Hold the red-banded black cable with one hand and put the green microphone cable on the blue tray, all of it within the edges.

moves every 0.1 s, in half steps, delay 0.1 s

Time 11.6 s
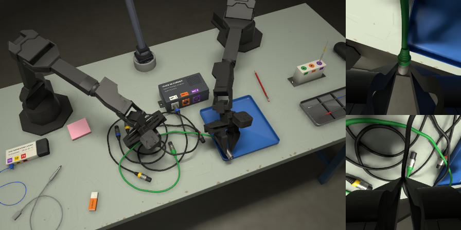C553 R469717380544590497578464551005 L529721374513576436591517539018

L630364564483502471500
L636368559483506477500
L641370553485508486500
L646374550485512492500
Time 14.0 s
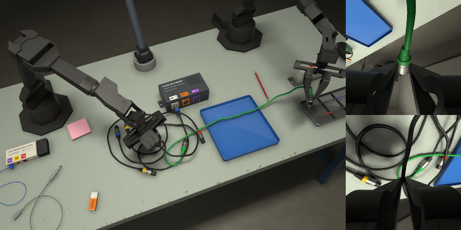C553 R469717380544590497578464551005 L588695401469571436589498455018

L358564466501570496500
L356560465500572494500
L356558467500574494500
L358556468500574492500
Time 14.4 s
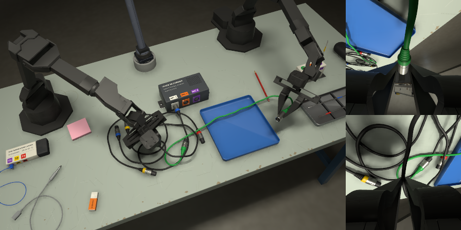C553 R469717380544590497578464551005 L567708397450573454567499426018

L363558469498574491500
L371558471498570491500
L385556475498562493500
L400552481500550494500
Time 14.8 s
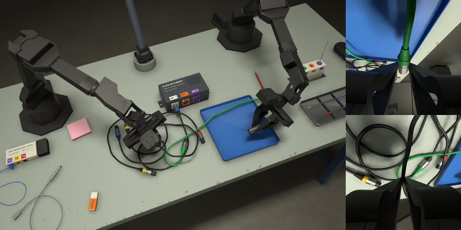C553 R469717380544590497578464551005 L546719393440576476534497406018

L421546486499536496500
L441536489499522498500
L461524492499512498500
L475510494
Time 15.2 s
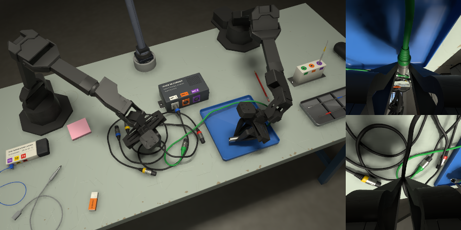C553 R469716380544590497578464551005 L533729391438578492512499401018

L485498494
L491490494496502501500
L494484492
hold
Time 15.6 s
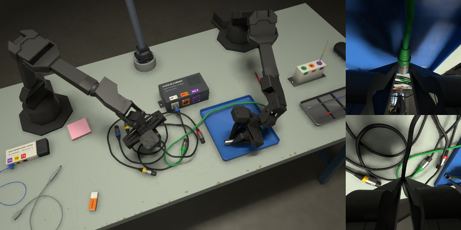C553 R469716380544590497578464551005 L530733391439579494510500400018

hold
L496478493494500500504
L496476493494500500510
L498470493494500500507
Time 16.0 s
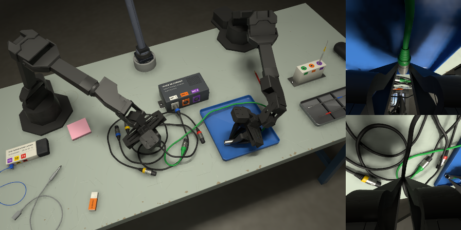C553 R469716380544590497578464551005 L530734391439579494509500400022

L497460495496500501509
L500440500
L501420504496500501510
L501400511495498497500
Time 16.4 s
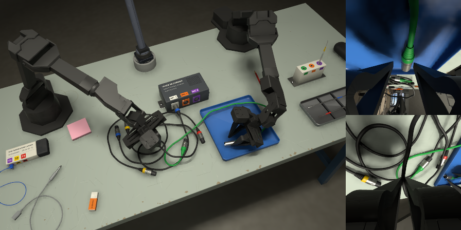C553 R469716380544590497578464551005 L530734392438579495510502400036

L499382518494494492500
L490384531496488483500
L477402542498482475500
L464422551502478469500
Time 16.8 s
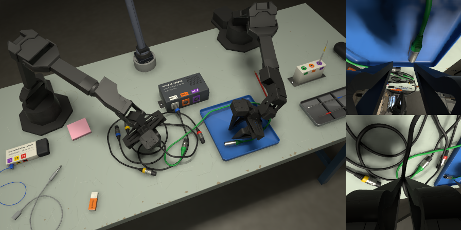C553 R469716380544590497578464551005 L531726396443582496514505401036

L459438556503474466500
L457446557504474462500
L458450558504474462500
L458450559506474462500
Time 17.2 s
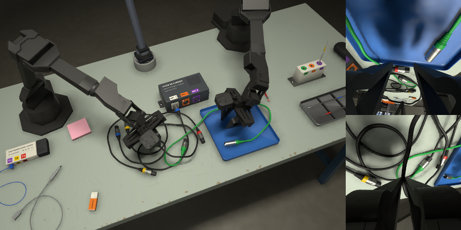C553 R469716380544590497578464551005 L525724405460592497529509405036

L458450559506474462500
L461450556503474464500
L461452554502478468500
L468454543501482473500
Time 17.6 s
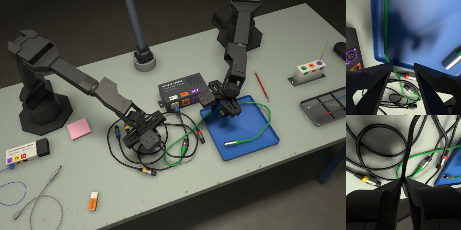C553 R469716380544590497578464551005 L520724415481598500545509411036

L476454531499488481500
L485454519
hold
hold
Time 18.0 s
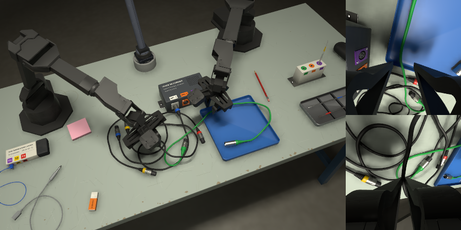C553 R469716380544590497578464551005 L516724420492600503552506415036

hold
L496462499493500502500
L496474501495500503500
L493494504497500503500
L492514506497500505495
L491528504497500505500
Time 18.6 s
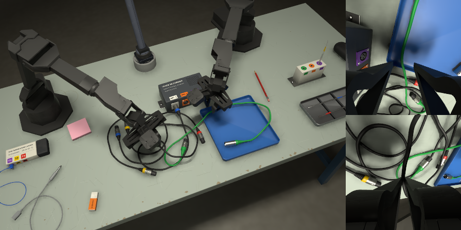C553 R469716380544590497578464551005 L516724421493600503552507415036

L491536504497500503487
L491534502
L491530502
L493518502
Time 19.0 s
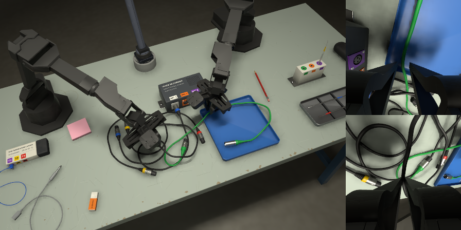C553 R469716380544590497578464551005 L516730421491600503552507415021

hold
hold
L496496499500500502479
L496496499
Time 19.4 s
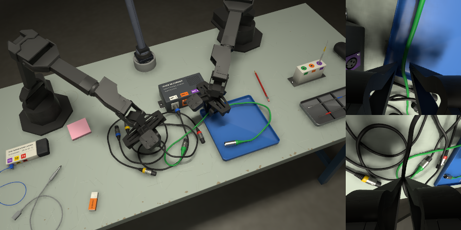C553 R469716380544590497578464551005 L515733422491600503552507415021

hold
hold
hold
hold
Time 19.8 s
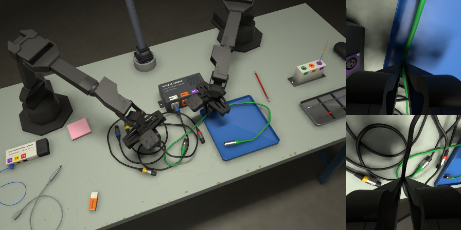C553 R469716380544590497578464551005 L515733422491600503552507415004

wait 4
L499480498498502501500
L501466496498504501500
L510438494494514499500
L519406488490524498500
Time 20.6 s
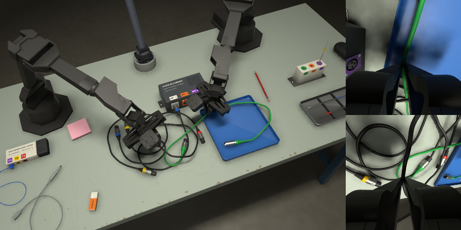C553 R469716380544590497578464551005 L515733423491600505551508415004

L536370480484540496500
L552336474478556496500
L564318469474570496500
L572314469474578496500
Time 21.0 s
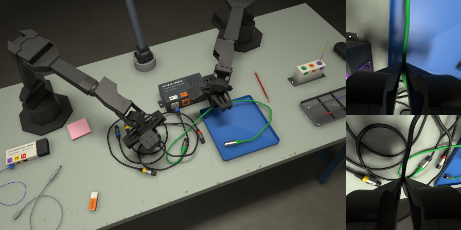C553 R469716380544590497578464551005 L521722422496600505530506405004

L574314469476582496500
L575314474476582496500
L574312476476582496500
L571312479472582497500
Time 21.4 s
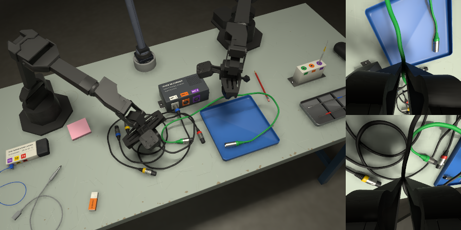C553 R469716380544590497578464551005 L531702418499600500484499401004

L571314481468582496500
L572316483462580494500
L570320485457578491500
L565324488453574488500
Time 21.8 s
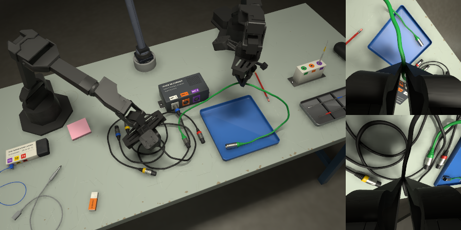C553 R469716380544590497578464551005 L541682414498599490442491419004

L554328489448570485500
L542330490444566484500
L523332489438560482500
L504332491434554483500
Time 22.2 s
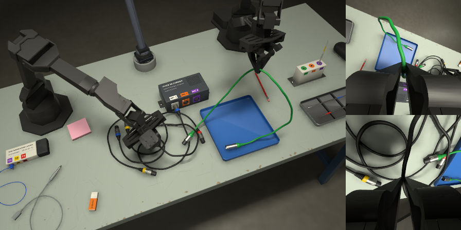C553 R469716380544590497578464551005 L549664410498596471414483451004

L484336492433544487500
L467340492434534493500
L447348491436526500500
L430356490438518507500
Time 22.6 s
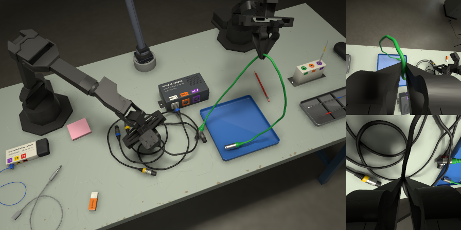C553 R469716380544590497578464551005 L547648406494584446405479478004

L416364491441514512500
L405368492444512517500
L403370492445510521500
L409368493445510523500
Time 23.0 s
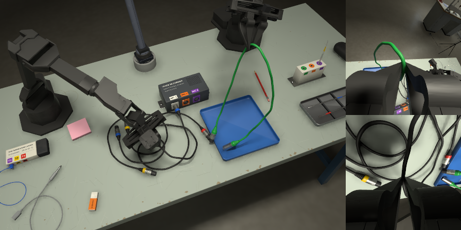C553 R469716380544590497578464551005 L534636401485568428405471491004

L425364495443508522500
R505458497 L442362502443506521500
L469364509448504518500
L494370517455500513500
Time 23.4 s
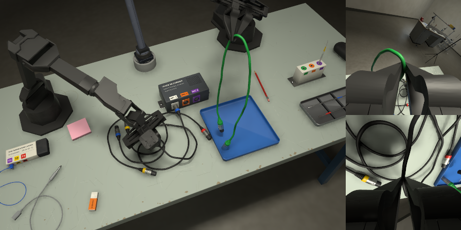C553 R469716380544590497578464551005 L522624396477548416408461503004

L522390526467498506500
L545410532478496498500
L569436538490494491500
L583462540501492488500
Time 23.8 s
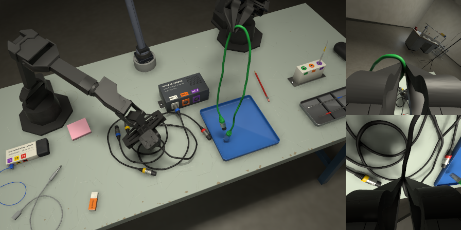C553 R469716380544590497578464551005 L523618395476539411409460507004

L589490541514490485500
L591514540521490483500
L593528538527492482500
L596536537529492483500
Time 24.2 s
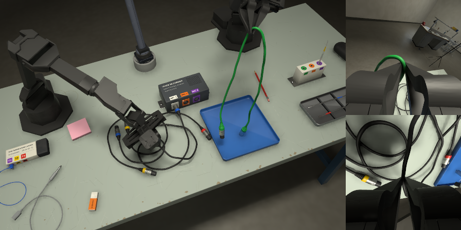C553 R469716380544590497578464551005 L535623397484551415405468499004

L595544539533492484500
L590556537537494485500
L579572537545496487500
L567588536551496488500
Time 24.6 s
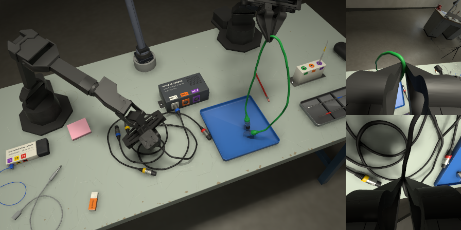C553 R469716380544590497578464551005 L549632402493567426403479490004

L549596533552498491500
L535584534545498493500
L522562528536498497500
L515542522525500498500
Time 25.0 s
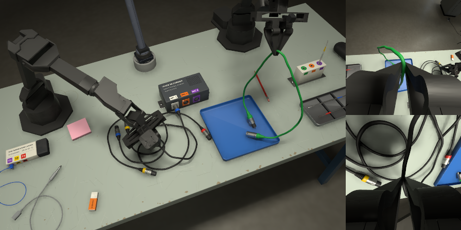C553 R469716380544590497578464551005 L557648407497585447402487484004

L509526515517500498500
hold
hold
hold
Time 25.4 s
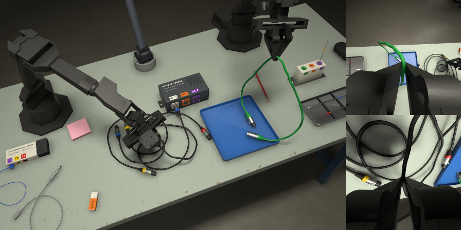C553 R469716380544590496578464551005 L558653409498590457402490483004

hold
hold
hold
hold
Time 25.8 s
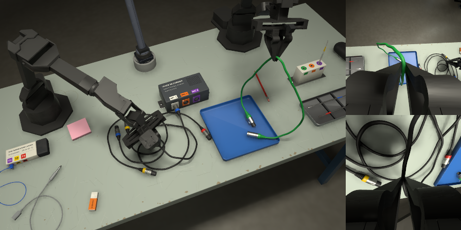C553 R469716380544590496578464551005 L558654409498590457402490483004

L490492506499492504500
L477498509504480509500
L453514515512460519500
L427530520520442528500
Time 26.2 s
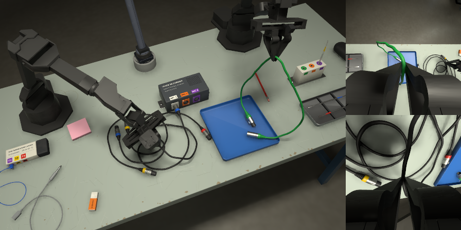C553 R469716380544590496578464551005 L557654409499591458404488477004

L405544523526420536500
L391558522529404540500
L386564516527392540500
L388568509526386536500
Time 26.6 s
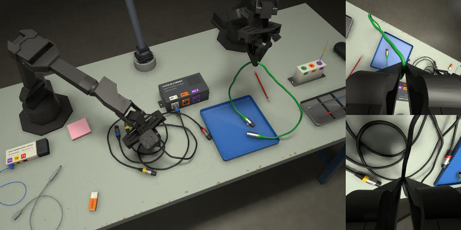C553 R469716380544590496578464551005 L544661412496595470428477435004

L401570501525382533500
L416570497521380530500
L437558490516378527500
L454552486512378524500
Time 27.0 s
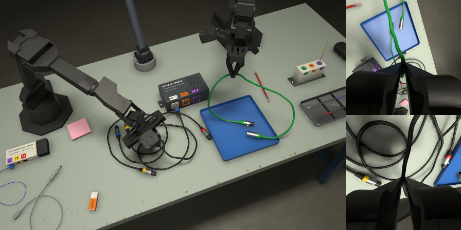C553 R469716380544590496578464551005 L529674412496598481489481403004

L468550481509378523500
L479546476507376522500
L485544471503376521500
L491550469505374522500
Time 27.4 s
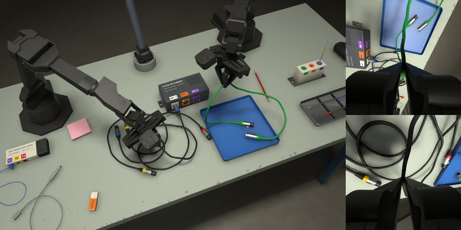C553 R469716380544590496578464551005 L525683410496599485555489417004

L496552466503376521500
L501554463503376521500
L508552461503374521500
L514554462503374521500
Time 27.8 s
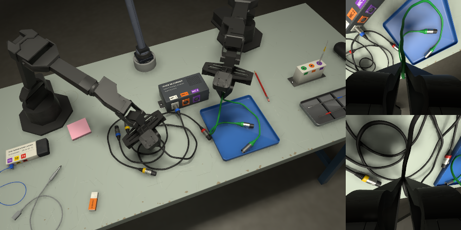C553 R469716380544590496578464551005 L524691405496599484596500472004

L518552463503374519500
L522550464501374519500
L525554467503374519500
L529556468504372517500
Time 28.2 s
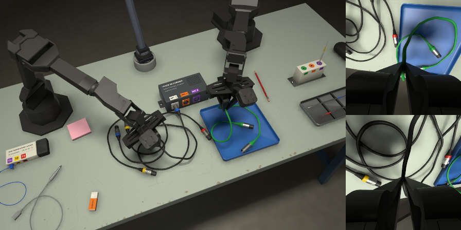C553 R469716380544590496578464551005 L526702400496599486591509541004

L530560471504374517500
L530564473506372516500
L530560479506374516500
L531560485509374515500
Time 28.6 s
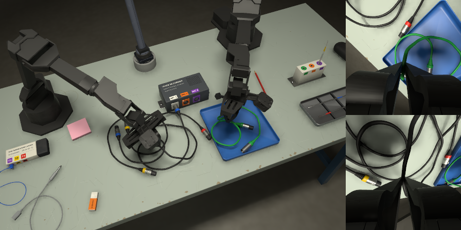C553 R469716380544590496578464551005 L530712396497599487541513590004

L532550489507374512500
L534550496510372511500
L536546503510372509500
L539544508508374508500
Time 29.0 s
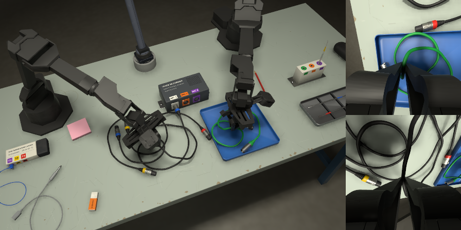C553 R469716380544590496578464551005 L535721395498600491472508596004

L538536512506384508500
L536530511502396507500
L529516509501420504500
L523498506497442503500
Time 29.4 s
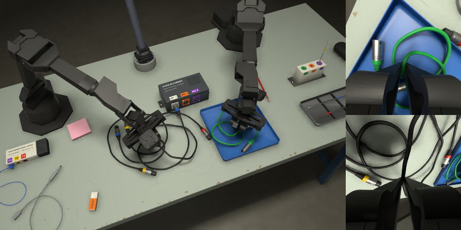C553 R469716380544590496578464551005 L540730397499600496421501561004

L516482500495466503500
hold
L508464494
hold
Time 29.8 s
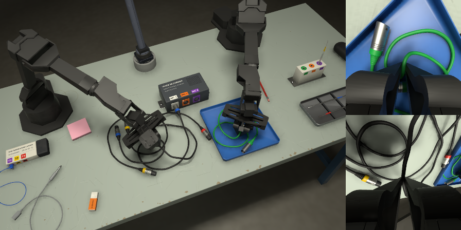C553 R469716380544590496578464551005 L542734399499600498411500545004

hold
hold
L502456490490510499500
L503454488490524499500
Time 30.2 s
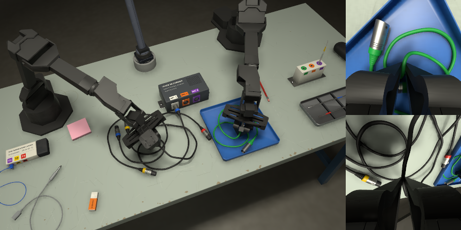C553 R469716380544590496578464551005 L542734399499600499410500544004

L503452488490552499500
L502450490490576498500
L502450490488598497500
L502448490488610497500
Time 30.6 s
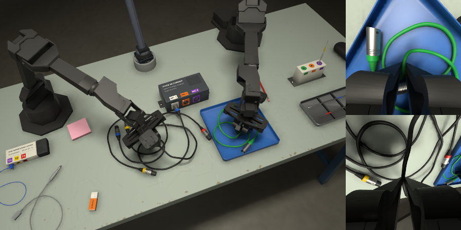C553 R469716380544590496578464551005 L542734399499600499427500568004

L502448490488614497500
L502446490488616497510
L502446490488612497509
L502444490488604497506
